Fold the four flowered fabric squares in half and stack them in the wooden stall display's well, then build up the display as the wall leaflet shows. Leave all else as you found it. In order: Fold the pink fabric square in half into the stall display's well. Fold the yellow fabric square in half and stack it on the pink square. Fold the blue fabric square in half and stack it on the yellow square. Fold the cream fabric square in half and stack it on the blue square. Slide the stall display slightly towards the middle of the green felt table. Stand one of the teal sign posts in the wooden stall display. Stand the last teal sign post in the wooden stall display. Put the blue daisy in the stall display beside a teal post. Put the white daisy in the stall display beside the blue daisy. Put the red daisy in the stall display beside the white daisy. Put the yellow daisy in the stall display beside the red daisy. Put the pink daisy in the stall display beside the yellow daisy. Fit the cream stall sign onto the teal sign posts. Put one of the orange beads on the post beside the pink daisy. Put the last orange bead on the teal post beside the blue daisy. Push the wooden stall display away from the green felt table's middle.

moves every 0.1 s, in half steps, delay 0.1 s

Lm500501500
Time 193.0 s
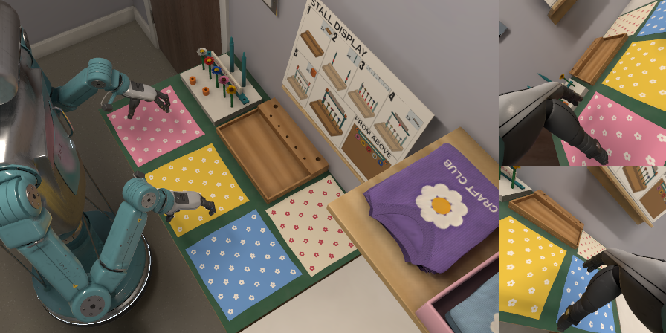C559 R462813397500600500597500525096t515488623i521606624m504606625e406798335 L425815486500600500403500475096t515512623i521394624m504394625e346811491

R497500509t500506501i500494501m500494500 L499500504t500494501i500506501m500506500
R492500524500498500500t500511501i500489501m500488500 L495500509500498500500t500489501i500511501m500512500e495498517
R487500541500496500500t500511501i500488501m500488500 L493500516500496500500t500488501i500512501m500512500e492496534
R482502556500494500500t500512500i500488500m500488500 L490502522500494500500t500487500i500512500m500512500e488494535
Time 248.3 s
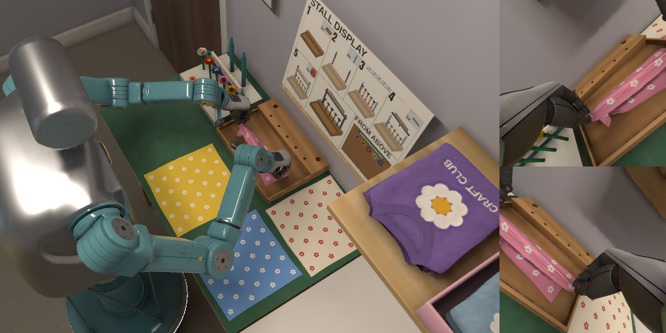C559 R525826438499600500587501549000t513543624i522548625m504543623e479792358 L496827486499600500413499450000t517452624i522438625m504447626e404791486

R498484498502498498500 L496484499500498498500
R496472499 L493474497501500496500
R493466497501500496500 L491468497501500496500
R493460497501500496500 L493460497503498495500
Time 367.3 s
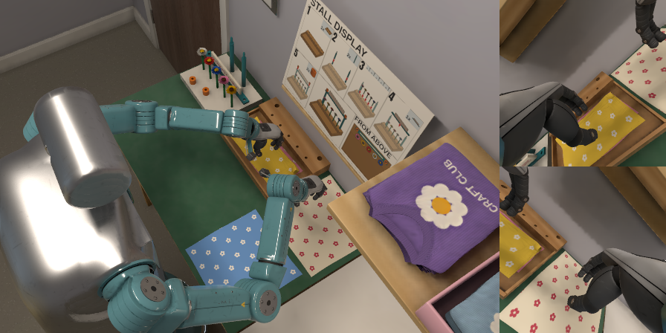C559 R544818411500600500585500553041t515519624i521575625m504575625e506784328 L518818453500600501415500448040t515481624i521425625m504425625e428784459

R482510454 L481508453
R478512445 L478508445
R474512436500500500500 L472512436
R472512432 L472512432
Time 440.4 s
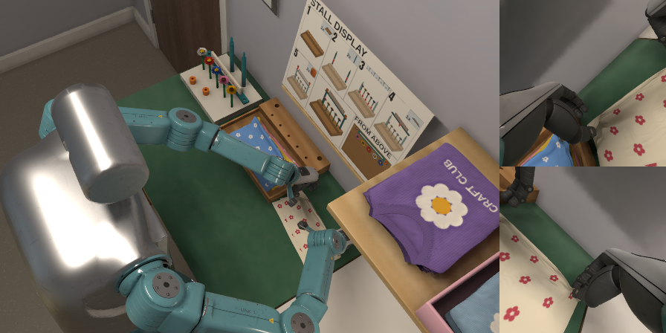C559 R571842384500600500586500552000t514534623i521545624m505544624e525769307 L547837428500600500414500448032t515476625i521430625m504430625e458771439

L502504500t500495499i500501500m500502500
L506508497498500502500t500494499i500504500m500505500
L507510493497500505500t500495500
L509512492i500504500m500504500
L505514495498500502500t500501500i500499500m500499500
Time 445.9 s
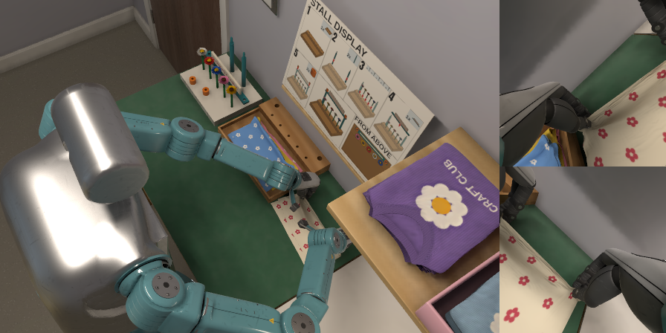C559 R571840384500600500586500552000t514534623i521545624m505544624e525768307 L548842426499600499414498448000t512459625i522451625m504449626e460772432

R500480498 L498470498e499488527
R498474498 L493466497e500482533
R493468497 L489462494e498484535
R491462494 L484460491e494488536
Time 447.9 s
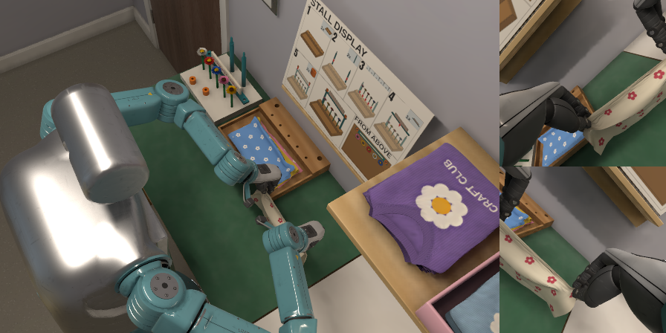C559 R540812375500600500586500552000t514534623i521545624m505544624e524757288 L515812416500600500415500448000t512459625i522451625m504449626e449767460

R454498539 L456498538e463496543
R459500542 L459500542e461492544
R463500543 L463500543
R469500542 L467502544
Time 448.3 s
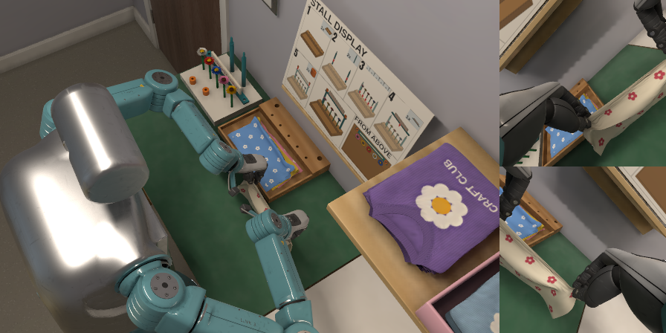C559 R532811382500600500586500552000t514534623i521545624m505544624e526761296 L507812423500600499415500448000t512459625i522451625m504449626e441767469

R471502544 L471502544
R471502544e504510554 L471502544
R469502544e504508554 L470500546
R470500546 L470500546e450500529
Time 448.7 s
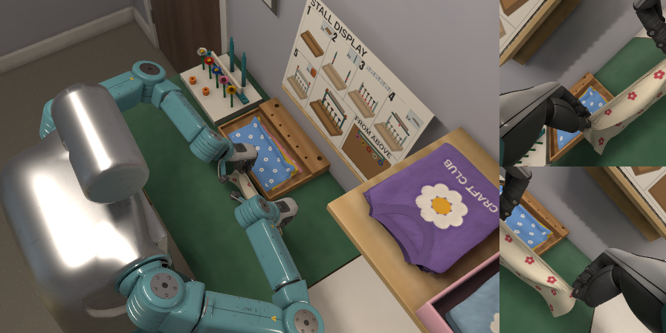C559 R525812392500600500586500552000t514534623i521545624m505544624e527765308 L500812433500600499415499448000t512459625i522451625m504449626e432767477

R470502546 L472502546
R472502546 L472504546
R472504546 L472502548
R472502546 L472502546
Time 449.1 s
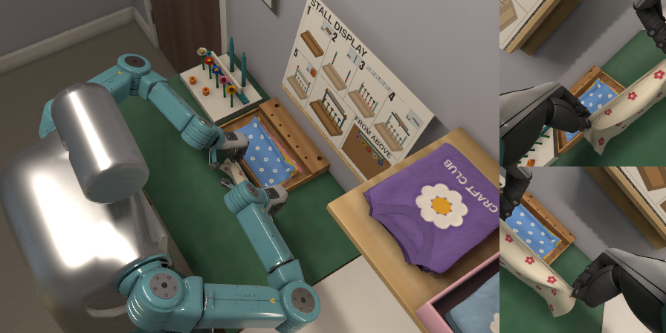C559 R519812402500600500586500552000t514534623i521545624m505544624e526767320 L493813443500600499415499448000t512459625i522451625m504449626e422766482

R472502546 L472504546
R475504543 L473504543
R477504541 L477502543
R480502538e489498543 L483502542e462480515
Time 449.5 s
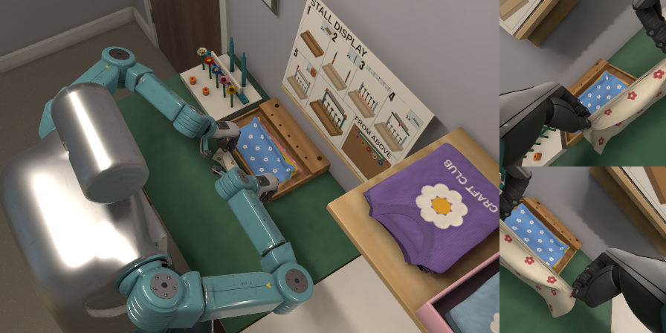C559 R513813411500600500586500552000t514534623i521545624m505544624e523769331 L488813453499600499415499448000t512459625i522451625m504449626e411764487

R484502537 L485502539
R486502535 L486502537
R488504533 L488504533
R489504530 L489504530
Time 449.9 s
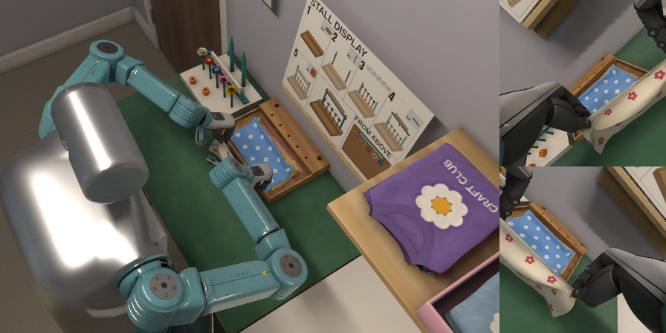C559 R509813419500600500586500552000t514534623i521545624m505544624e521769339 L485814460499600499415499448000t512459625i522451625m504449626e404760490

R491502528 L491502528
R492502524 L490502526
R494502521 L492502522
R493502519 L493502519
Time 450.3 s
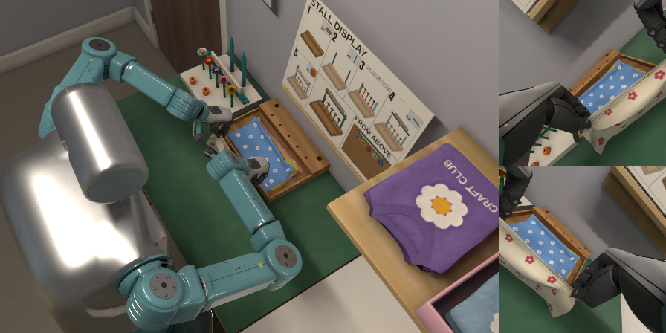C559 R507814425500600500586500552000t514534623i521545624m505544624e518770345 L482814466499600499415499448000t512459625i522451625m504449626e399758491

R495500515 L495502515
R496500513 L496502513
R497500509 L498502511
R499502506 L497500507
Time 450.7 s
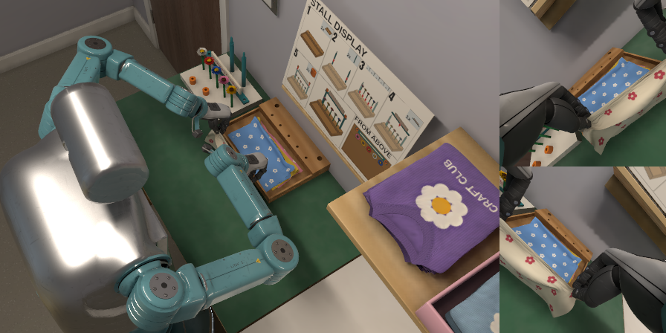C559 R506814428500600500586500552000t514534623i521545624m505544624e516770348 L482815469499600499415499448000t512459625i522451625m504449626e396757491

L499500504
hold
hold
hold
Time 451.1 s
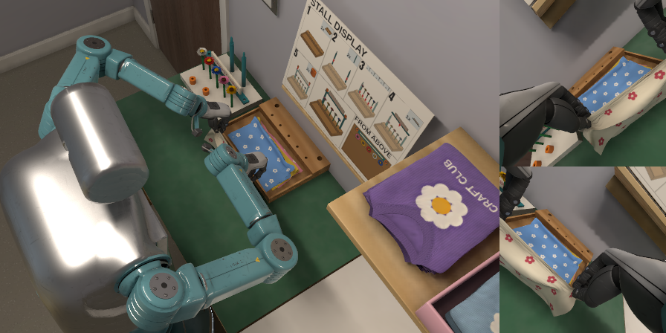C559 R506814428500600500586500552000t514534623i521545624m505544624e516770349 L481815470499600499415499448000t512459625i522451625m504449626e395757491

hold
hold
R503500504 L504502501
R507502505 L507502503502502500500
R512506510 L511504506
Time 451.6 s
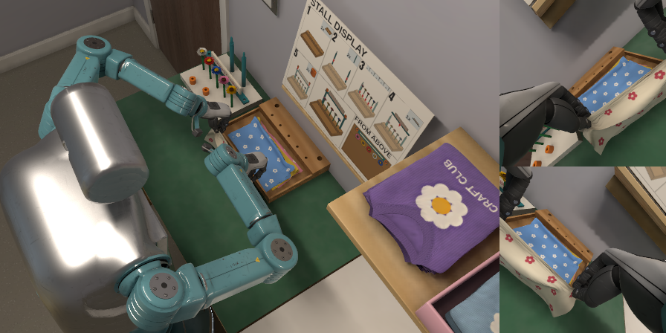C559 R506814429500600500586500552000t514534623i521545624m505544624e516770349 L482815470499600499415499448000t512459625i522451625m504449626e396757491

R516508511 L516504509
R521506515 L522506512500500498500
R525506516e503490506 L525506516
R528506519 L529506517
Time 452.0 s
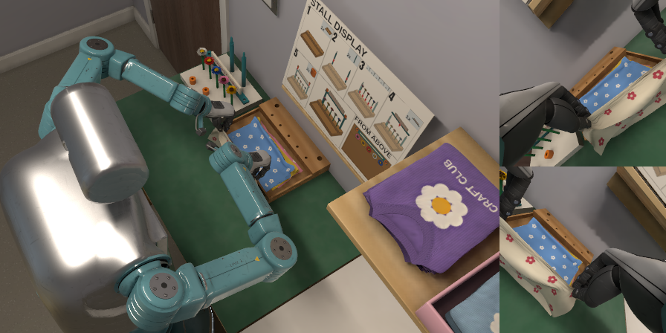C559 R510816431500600500586500552000t514534623i521545624m505544624e516770350 L485816472500600500414500449000t512459625i522451625m504449626e398758491

R530506519 L532504519
R531504517 L530504519
R531504517 L529504517e524500498
R530506519 L531504517e526496497
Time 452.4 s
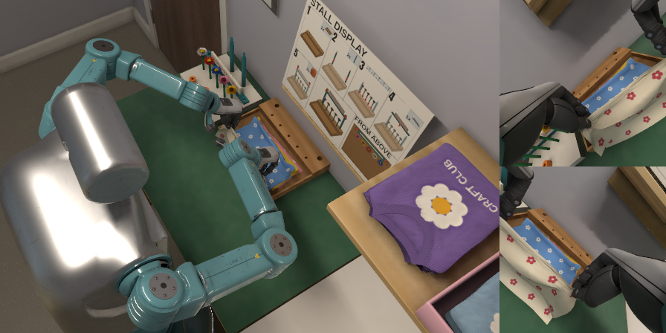C559 R515817434500600500586500552000t514534623i521545624m505544624e516768351 L490817475500600500414500449000t512459625i522451625m504449626e402759490

R530506519 L530506519
R530506519 L530506519
R529508517 L529508517
R529510517502498498500 L529510517502500498500
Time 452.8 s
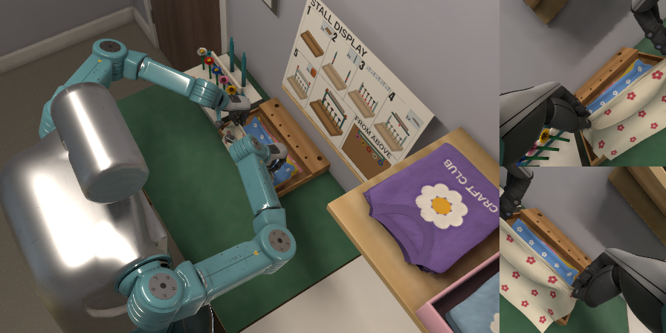C559 R522818438500600500586500552000t514534623i521545624m505544624e515767354 L497818479500600500414500449000t512459625i522451625m504449626e407759490

R529512517 L527512517
R527514517502500498500 L527514517502500498500
R527514515 L527516515502500498500
R523516514502500498500 L525518514502500498500
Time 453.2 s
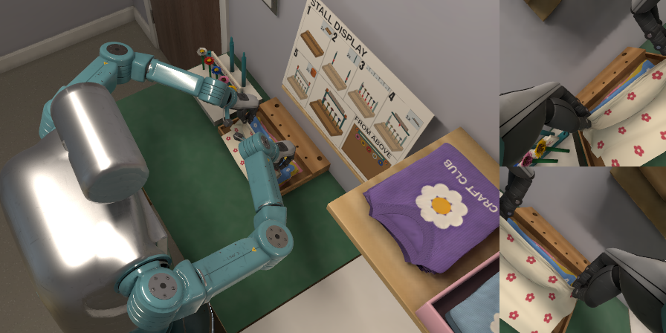C559 R529821442501600500585499552000t514534623i521545624m505544624e513767356 L504821483501600501414501449000t512459625i522451625m504449626e412761488

R521518513504500497500 L521518513502500498500
R516518511 L516518511502500498500
R514518508502500498500 L514516510
R511516506 L511514506502500498500
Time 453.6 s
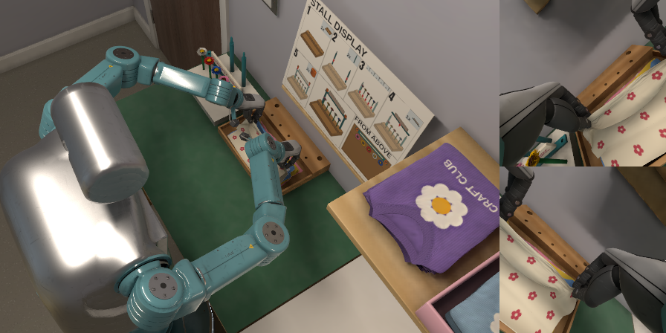C559 R533824445502600501585498552000t514534623i521545624m505544624e511767358 L508825486502600501414503449000t512459625i522451625m504449626e415763486

R509514505 L509514505
R507510505502500498500 L505512503
R505508503 L505508503502500498500
hold
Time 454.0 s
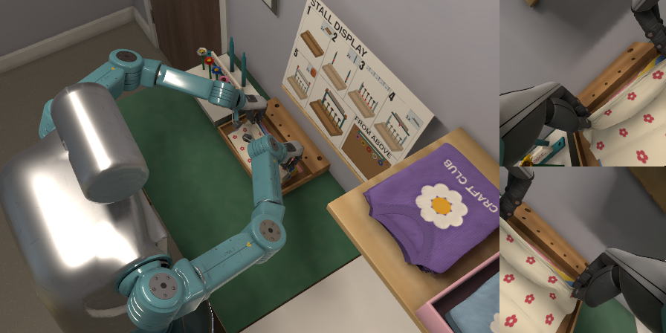C559 R535827447503600502585496552000t514534623i521545624m505544624e510768360 L510827487503600502414504449000t512459625i522451625m504449626e417764485

R500502500
hold
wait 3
R498496498 L498498498500500502500
R495492497 L495494497
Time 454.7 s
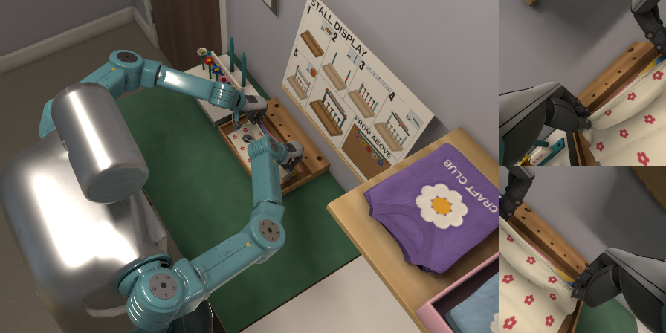C559 R535828447504600502585496552000t514534623i521545624m505544624e509768360 L511828488504600503414505449000t512459625i522451625m504449626e417765485

R495488497498500502500 L493490495498500502500
R493486495e510490498 L491488495
R489482494498502502500e513490494 L489486494498498502500
R486482490e513494492 L486484492498498502500e492486510
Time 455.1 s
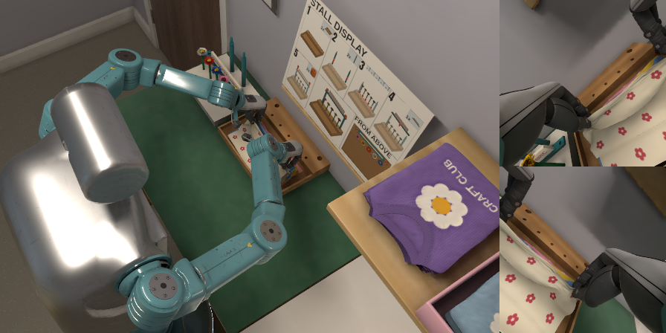C559 R534826446503600502585497552000t514534623i521545624m505544624e511767359 L509826487503600502414503449000t512459625i522451625m504449626e416764486

R484480489498500502500 L484482489498500502500
R480478489498500502500 L482482489498500502500
R478480488498500502500 L479486487498500502500
R477482486498500502500 L478486488498500502500
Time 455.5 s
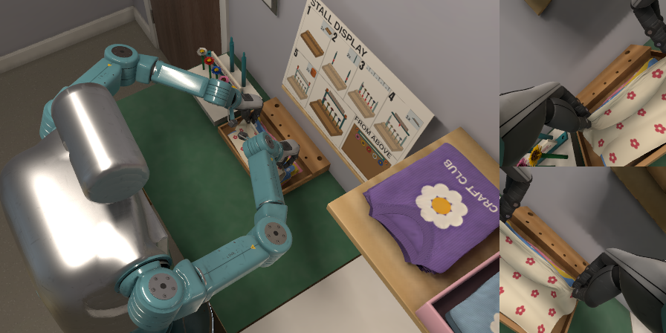C559 R531821444501600501586498552000t514534623i521545624m505544624e513766357 L506823485501600501415502448000t512459625i522451625m504449626e414761487

R477484486498500502500 L477488486498500502500
R475486486498500502500 L477488484498500502500
R475488486 L475492484
R475488484 L473494486
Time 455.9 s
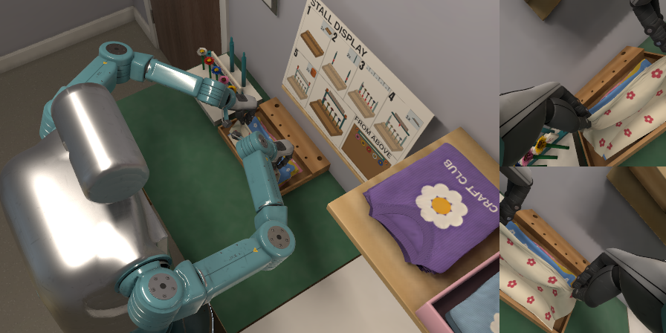C559 R526818441500600500586500552000t514534623i521545624m505544624e515766355 L501820482500600500415500448000t512459625i522451625m504449626e410760489

R475492486 L475496486
R478496488 L478498488
R482500489 L481500487
R484500489 L484502489
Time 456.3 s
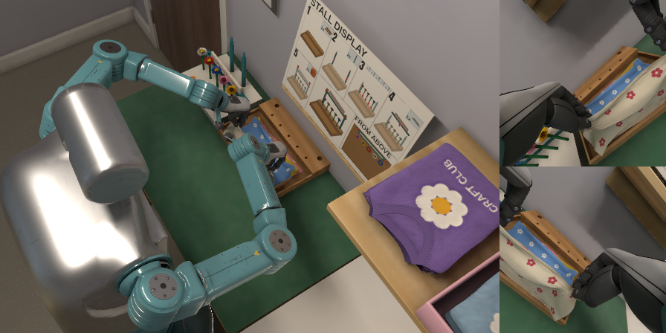C559 R520816438500600500586500552000t514534623i521545624m505544624e515767353 L496819479500600500414500448000t512459625i522451625m504449626e406760490

R486500490 L486502490
R489500494 L489502494
R491502495 L491502495
R493502497 L493502497
